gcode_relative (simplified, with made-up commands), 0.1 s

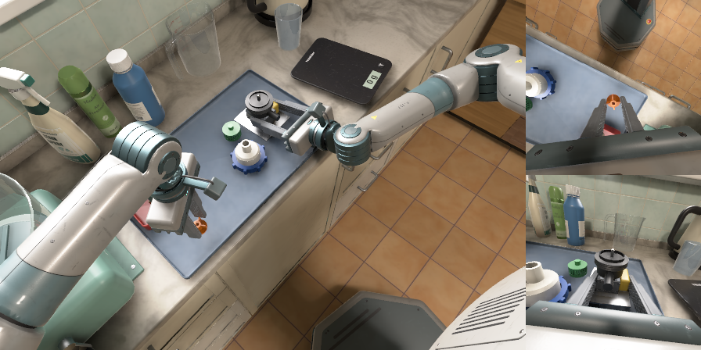R 706 -28 974, 93 23 -30, 24 -97 0, 66. L 527 263 1021, 0 0 -100, -73 68 0, 33. Base. Camera 217 255 1650, 44 -22 -87, -57 -82 -8

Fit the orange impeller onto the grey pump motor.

T1 G91 G1 X0.0 Y0.0 Z0.0 A0.0 B0.0 C0.0 S55.8
T2 G91 G1 X11.0 Y-16.8 Z11.6 A0.0 B0.0 C-1.9 S0.0
